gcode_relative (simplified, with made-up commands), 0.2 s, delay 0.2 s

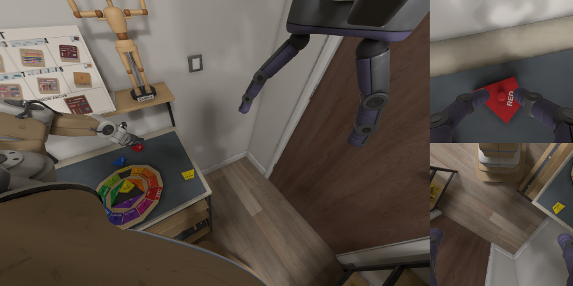R 283 24 530, 0 0 -100, 0 100 0, 126, tips 0 -74 146, 0 74 147. L 362 717 55, 38 42 -82, 74 -67 0, 26, tips 0 22 146, 0 -21 146. Base. Camera 86 43 651, 61 33 -72, 48 -88 0

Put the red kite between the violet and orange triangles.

T2 G91 G1 X0.5 Y-0.4 Z-5.3 A0.0 B0.0 C0.0 S13.4
T2 M100 (thumb) 0.0 -2.6 0.0
T2 M100 (index) 0.0 2.6 0.0
